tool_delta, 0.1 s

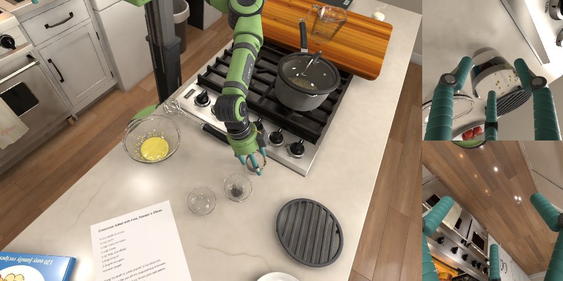R -465 318 642, 0 100 0, 83 0 -55, 102. L 167 635 353, 43 89 -14, 70 -23 68, 63. Camera 1589, 4 83 56, 100 -5 0

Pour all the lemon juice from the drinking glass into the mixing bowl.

R500500500 L501500501500500500480
